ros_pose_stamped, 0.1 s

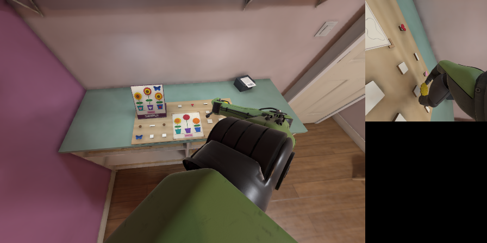R 295 -639 50, -26 -45 -85, 83 -55 4, 21, tips 15 21 124, 15 70 125, 6 44 66, -10 42 59. Base. Head -46 57. Camera 98 -51 756, 37 -39 -84, -72 -69 0
pose: {position: {x: 0.2954, y: -0.6394, z: 0.0496}, orientation: {x: 0.851, y: 0.451, z: -0.229, w: 0.143}}
gripper: {position: 0.0206}
thumb: {thumb_x: 0.0147, thumb_y: 0.0215, thumb_z: 0.1241}
index: {index_x: 0.0152, index_y: 0.0700, index_z: 0.1254}
middle: {middle_x: 0.0064, middle_y: 0.0441, middle_z: 0.0662}
ring: {ring_x: -0.0099, ring_y: 0.0418, ring_z: 0.0585}
base: {forward: 0.0000, left: 0.0000, turn_left: 0.000}
head: {pan: -0.807, tilt: 1.003}

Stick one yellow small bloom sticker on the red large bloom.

pose: {position: {x: 0.3089, y: -0.6200, z: 0.0532}, orientation: {x: 0.849, y: 0.459, z: -0.220, w: 0.143}}
gripper: {position: 0.0060}
thumb: {thumb_x: 0.0139, thumb_y: 0.0246, thumb_z: 0.1239}
index: {index_x: 0.0154, index_y: 0.0658, index_z: 0.1251}
middle: {middle_x: 0.0064, middle_y: 0.0441, middle_z: 0.0672}
ring: {ring_x: -0.0099, ring_y: 0.0415, ring_z: 0.0590}
